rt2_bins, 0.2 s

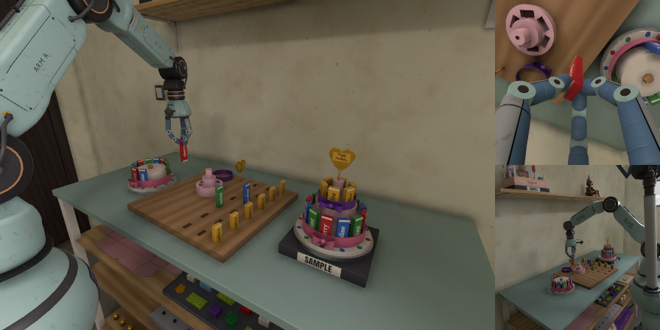R 539 139 1058, 0 -3 -100, 1 100 -3, 6, tips 0 -16 146, 6 6 143, -6 6 143. Base. Camera -73 -555 1286, 79 51 -34, 55 -84 0

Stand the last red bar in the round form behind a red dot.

0 115 169 125 128 127 130 249 128 129 127 129 128 129 127 128 128 128 128 128
